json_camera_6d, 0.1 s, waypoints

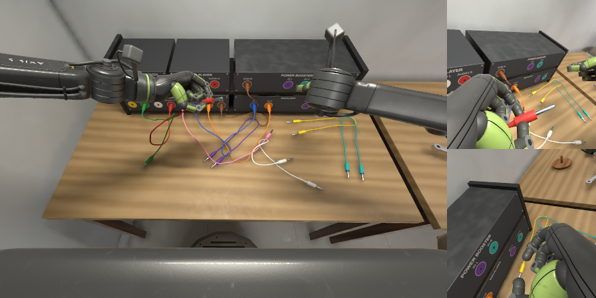R 243 -173 542, -23 -25 94, 97 -5 23, 14, tips 17 27 106, 17 68 108, 6 44 74, -10 40 66, -22 39 59. L -37 -112 480, 77 54 34, -35 80 -49, 0, tips 19 -35 106, 18 -56 109, 6 -45 63, -10 -43 55, -22 -42 51. Base. Head 0 58. Camera 640, 0 -52 -85
{"right": {"position": [0.243, -0.173, 0.542], "rotation": [0.008, -0.967, -0.256, 0.972, -0.052, 0.227], "gripper": 0.014, "thumb": [0.017, 0.027, 0.106], "index": [0.017, 0.068, 0.108], "middle": [0.006, 0.044, 0.074], "ring": [-0.010, 0.040, 0.066], "little": [-0.022, 0.039, 0.059]}, "left": {"position": [-0.037, -0.112, 0.480], "rotation": [0.535, -0.256, -0.805, -0.352, 0.798, -0.488], "gripper": 0.000, "thumb": [0.019, -0.035, 0.106], "index": [0.018, -0.056, 0.109], "middle": [0.006, -0.045, 0.063], "ring": [-0.010, -0.043, 0.055], "little": [-0.022, -0.042, 0.051]}, "base": [0.000, 0.000, 0.000], "head": [0.002, 1.017]}

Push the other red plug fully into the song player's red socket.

{"right": {"position": [0.243, -0.173, 0.542], "rotation": [0.008, -0.967, -0.256, 0.972, -0.052, 0.228], "gripper": 0.015, "thumb": [0.017, 0.026, 0.106], "index": [0.017, 0.068, 0.108], "middle": [0.006, 0.044, 0.074], "ring": [-0.010, 0.040, 0.066], "little": [-0.022, 0.040, 0.058]}, "left": {"position": [-0.025, -0.124, 0.480], "rotation": [0.567, -0.363, -0.739, -0.184, 0.819, -0.544], "gripper": 0.000, "thumb": [0.022, -0.063, 0.084], "index": [0.028, -0.025, 0.079], "middle": [0.007, -0.045, 0.063], "ring": [-0.010, -0.043, 0.055], "little": [-0.022, -0.042, 0.051]}, "base": [0.000, 0.000, -0.001], "head": [0.009, 1.007]}
